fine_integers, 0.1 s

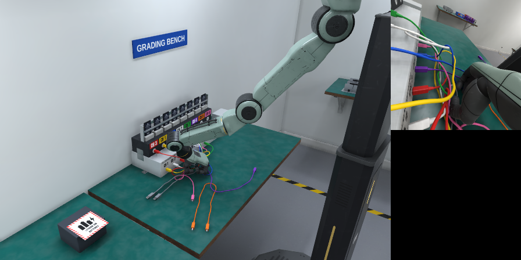R 523 170 -3, 18 -8 -98, -52 -85 -3, 8, tips 22 36 128, 24 74 130, 7 52 90, -13 49 80. Base. Camera -300 1133 860, 58 -68 -45, -75 -66 2
52343,17015,-327,29853,-8418,3020,806,2151,3599,12829,2380,7433,12973,746,5196,8973,-1322,4860,7957,0,0,0

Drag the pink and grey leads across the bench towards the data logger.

52136,16583,-858,29781,-8239,2899,652,2340,3881,12936,2289,7657,13104,738,5199,8986,-1320,4854,8029,15,0,-4
